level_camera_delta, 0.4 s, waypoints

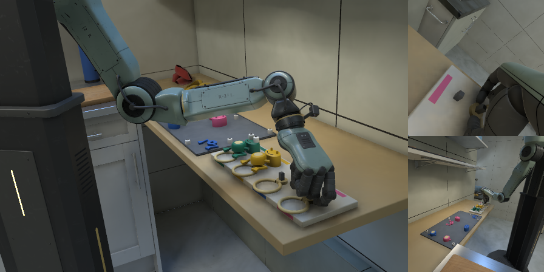R 197 475 786, -11 99 -3, 39 1 -92, 16, tips 22 32 130, 23 79 130, 8 54 76, -13 52 68. Base. Camera 493, -3 36 93, 100 8 0

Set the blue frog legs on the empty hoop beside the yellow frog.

R500495501500500500503t500498499i499504500m500500509r500496510 B500500500
